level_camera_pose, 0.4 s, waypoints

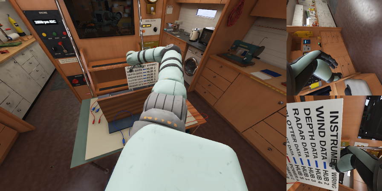R -2 406 758, 66 71 26, -36 -1 93, 0, tips 14 40 102, 18 50 105, 3 52 104. L -476 601 -291, -42 74 -53, 79 0 -62, 22, tips 12 -22 104, 18 -57 105, 4 -57 105. Base. Head -72 45. Camera 1578, 0 70 71, 100 0 0
R499602439566571526464499593000t500500500i500500500m500500500 L381650177458574447579500438022t500500500i500500500m500500500 B500500500 E500500

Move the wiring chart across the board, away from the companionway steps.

R500560438566571526464500593000t504527481i498475487m500493497 L381650177458574447579500438023i500499500 E501500
